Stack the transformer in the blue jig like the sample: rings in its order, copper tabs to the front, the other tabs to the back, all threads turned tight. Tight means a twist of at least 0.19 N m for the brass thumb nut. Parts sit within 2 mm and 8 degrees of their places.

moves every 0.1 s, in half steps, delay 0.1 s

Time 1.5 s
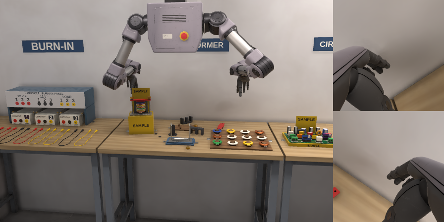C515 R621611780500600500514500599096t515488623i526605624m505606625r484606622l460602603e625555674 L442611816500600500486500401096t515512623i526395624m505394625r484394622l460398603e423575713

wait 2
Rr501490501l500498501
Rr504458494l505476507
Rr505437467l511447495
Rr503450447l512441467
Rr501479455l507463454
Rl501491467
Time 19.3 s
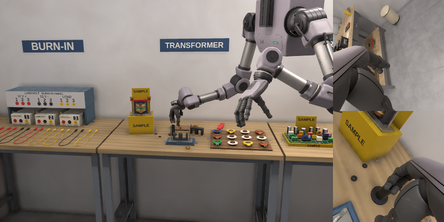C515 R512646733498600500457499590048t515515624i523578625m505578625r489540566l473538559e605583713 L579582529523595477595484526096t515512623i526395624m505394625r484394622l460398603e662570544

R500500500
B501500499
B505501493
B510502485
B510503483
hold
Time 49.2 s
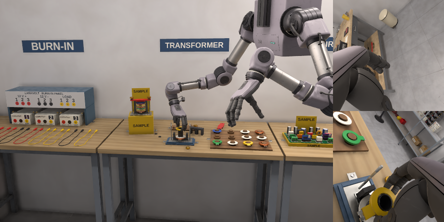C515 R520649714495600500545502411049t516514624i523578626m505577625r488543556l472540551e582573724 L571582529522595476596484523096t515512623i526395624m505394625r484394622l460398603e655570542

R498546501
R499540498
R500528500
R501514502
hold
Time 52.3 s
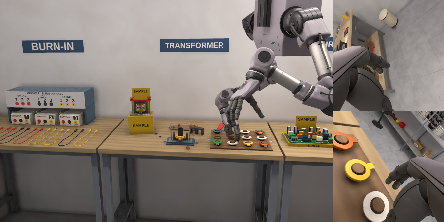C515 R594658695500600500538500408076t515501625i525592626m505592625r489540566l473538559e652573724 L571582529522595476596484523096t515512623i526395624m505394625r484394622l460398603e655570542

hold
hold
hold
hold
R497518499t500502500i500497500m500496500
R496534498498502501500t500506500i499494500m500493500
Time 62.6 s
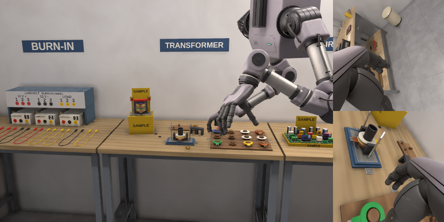C515 R571653699500600500444500583073t515503625i524590626m505591625r489540566l473538559e658568682 L561582508522595476596484523096t515512623i526395624m505394625r484394622l460398603e645570520

R506520498502510499500
R502506499
hold
hold
R500518500i500499500m500497500
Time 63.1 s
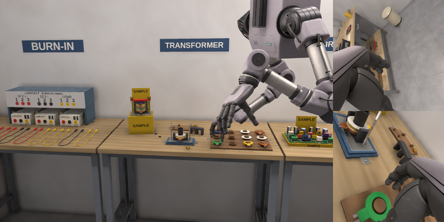C515 R573658698500600501453499588073t515503625i524590626m505591625r489540566l473538559e655570680 L561582508522595476596484523096t515512623i526395624m505394625r484394622l460398603e645570520

R500532500498502501500t500504500i500496500m500494500
R500526500t500507500i499492500m500491500
R500514500t500509500i499490500m500490500
Rt500509500i499490500m500490500
Rt500509500i500496500m500495500
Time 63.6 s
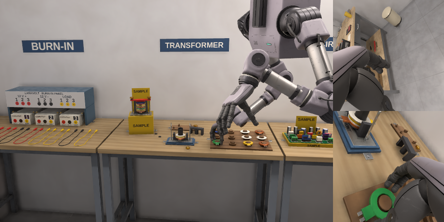C515 R573664698500600500454500589058t515509625i524583626m505582625r489540566l473538559e653572680 L561582508522595476596484523096t515512623i526395624m505394625r484394622l460398603e645570520

Rt500502500i500496500m500496500
Rt500501499i500497499m500498499
Rt501505499i500495499m500496499r500500498l500500498
Rt501511499i500494499m500495499r500500497
Rr500500497l500500497
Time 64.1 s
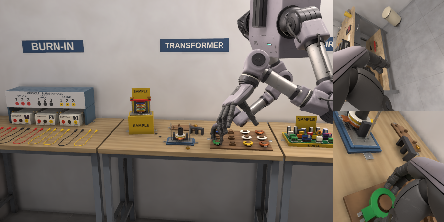C515 R573664698500600500454500589050t515511624i523577625m505576625r489540565l473538559e653572680 L561582508522595476596484523096t515512623i526395624m505394625r484394622l460398603e645570520

Rt501513499i499493499m500494499r500500497
Rr500500497l500500498
R500496500r500500497l500500498
R500476500r500500497l500500498
R498452501
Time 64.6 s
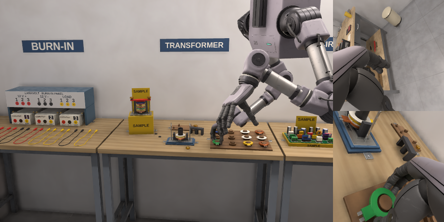C515 R573663698500600500454500589049t515512625i523577625m505576625r489540560l473538555e653572680 L561582508522595476596484523096t515512623i526395624m505394625r484394622l460398603e645570520

R492422503500488500500r500501498l500501498
R484402505500472500500
R472398511500448500500
R457406514500426500500r500501498l500501498
R446434516500412500500
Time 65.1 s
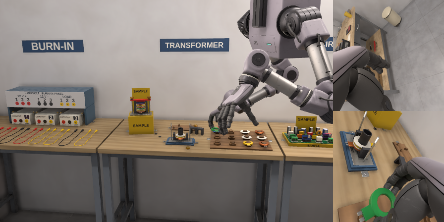C515 R570645699500600500441500581049t515512625i523577625m505576625r488541558l473538553e661565685 L561582508522595476596484523096t515512623i526395624m505394625r484394622l460398603e645570520

R444466517500406500500
R443488518501402502500
R443498518501404502500
R444500517500408500500
R447500518500410500500
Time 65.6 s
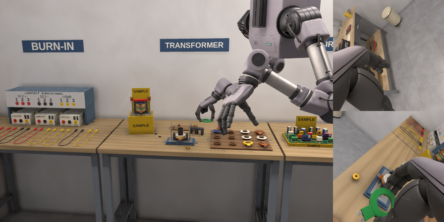C515 R556633703500600500400500508049t515512625i523577625m505576625r488542556l472539551e652555723 L561582508522595476596484523096t515512623i526395624m505394625r484394622l460398603e645570520

R450500519500416500500
R454502518500424500500
R456502517499430498500
R456502517499432498500
R454500518500430500500
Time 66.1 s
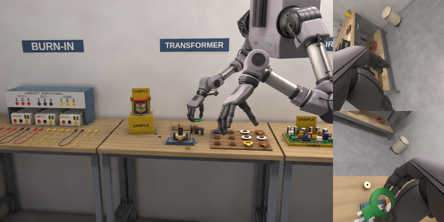C515 R542633707500600500429500429049t515512625i523577625m505576625r488542556l472539551e623543749 L561582508522595476596484523096t515512623i526395624m505394625r484394622l460398603e645570520

R452500517500422500500
R447498518502412499500
R442498517499406498500
R444500517499408498500
R452516515501420497500
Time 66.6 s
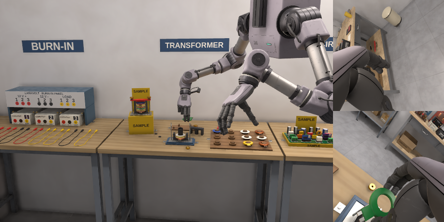C515 R528633712499600500499500400049t515512625i523577625m505576625r488542556l472539551e600555741 L561582508522595476596484523096t515512623i526395624m505394625r484394622l460398603e645570520

R463542510502440496500
R481554503502464496500
R493552500501482497500
R500538500
R502518499
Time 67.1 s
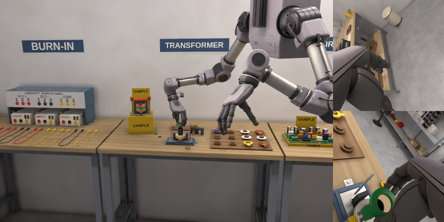C515 R520643714500600499546499411049t515512625i523577625m505576625r488542556l472539551e579568720 L561582508522595476596484523096t515512623i526395624m505394625r484394622l460398603e645570520

hold
hold
R500504500503500501500
R499508498504498499500
R499508498
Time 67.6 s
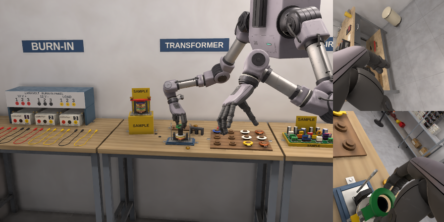C515 R520645714500600500546500411049t515512625i523577625m505576625r488542556l472539551e578569718 L561582508522595476596484523096t515512623i526395624m505394625r484394622l460398603e645570520

R499508498
R501514502t500513499r500501500l500501500
R500520500
R499532498
R500540500
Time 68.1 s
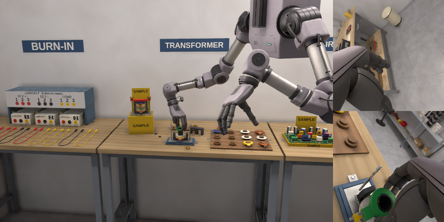C515 R520649714500600501547501412049t514513625i523577625m505576625r488543556l472540551e576570715 L561582508522595476596484523096t515512623i526395624m505394625r484394622l460398603e645570520

R500534500
R498522501
R500512500
hold
hold
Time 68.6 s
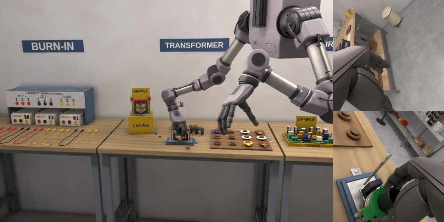C515 R520657714500600501547501412049t514513625i523577625m505576625r488543556l472540551e570570710 L561582508522595476596484523096t515512623i526395624m505394625r484394622l460398603e645570520

Rt501509499i500495500m500495499
Rt500503500i500498500m500498500
R500500500500498500500t500499500i500501500m500501500
R498496501
R498476501i500501500m500501500
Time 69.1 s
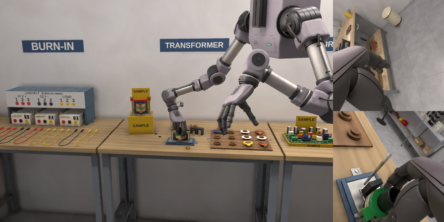C515 R520657714500600501547501412051t514511625i523577626m505576626r488543556l472540551e570570710 L561582508522595476596484523096t515512623i526395624m505394625r484394622l460398603e645570520

R501452502t500499500i500501500m500501500
R506434501500504500500t500497500i500504500m500505500r500499503l500499502
R512428497500512500500t501495500i501507500m500509500r500499505l500499504
R531454489498534501500t501492500i501510500m500511500r500499505l500499504
R552482480498558501500t501491500i501510500m500510500r500499506l500499505
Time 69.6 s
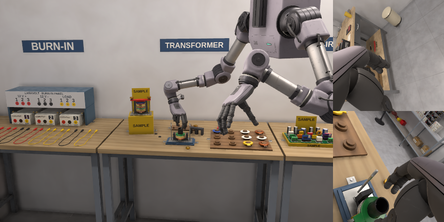C515 R521643714500600502544502410058t514508625i524582625m505582626r488542558l472539553e581569720 L561582508522595476596484523096t515512623i526395624m505394625r484394622l460398603e645570520

R575498475497580499500t500495500m500507500r500499505l500499504
R587502472497596499500r500499504l500499504
R588502473498598501500
R586500477498596501500
R579500482497590502500
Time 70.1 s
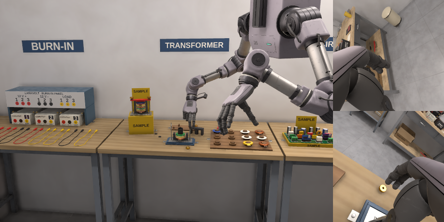C515 R538641708501600503480503402076t515501625i525592626m505592626r489540565l473538559e614554742 L561582508522595476596484523096t515512623i526395624m505394625r484394622l460398603e645570520

R575500487498584504500
R572500489498582504500
R571498492499580503500
R570500497501578502500
R571502499501580502500
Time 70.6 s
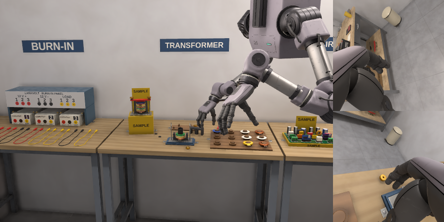C515 R560641704501600500412501453076t515501625i525592626m505593626r489540566l473538560e647549734 L561582508522595476596484523096t515512623i526395624m505394625r484394622l460398603e645570520

R573502502501582502500
R572502503501582502500
R576504507501586502500
R587504512500598500500
R593504518500604500500
